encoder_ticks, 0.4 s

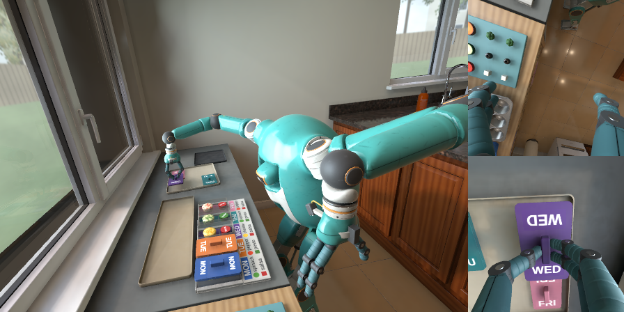R joints 66 94 -49 85 96 -80 18, 491 -515 69, 3 0 -100, 99 -14 3, 9, tips 0 -14 145, 12 13 146, -12 12 146. L joints 90 143 -73 130 -66 79 -168, 252 483 192, -1 2 -100, -100 -5 1, 126, tips 0 83 141, 12 -82 142, -12 -82 142. Torso joints 409. Base. Camera 551 765 604, -30 -89 -34, -93 35 -9
2798,3112,1487,3019,3141,1143,2257,9,0,-14,145,12,13,146,-12,12,146,3075,3678,1220,3530,1298,2942,139,126,0,83,141,12,-82,142,-12,-82,142,409,0,0,2048

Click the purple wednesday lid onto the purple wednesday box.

2820,3127,1520,3217,3134,1104,2267,0,0,1,138,12,2,142,-12,1,141,3075,3677,1220,3530,1297,2942,140,126,0,83,141,12,-83,141,-12,-83,142,409,0,0,2048
